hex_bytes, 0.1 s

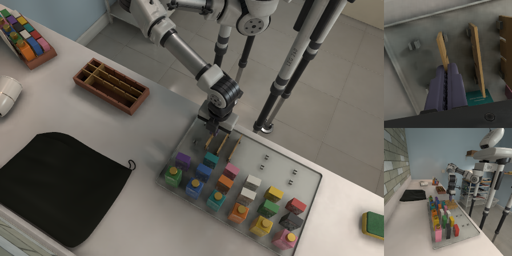R 118 844 431, 1 100 0, 87 -1 -49, 2. Base. Camera 901, 5 89 46, 100 -5 0

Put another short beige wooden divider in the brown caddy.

7FF799725800800800FFA800800800
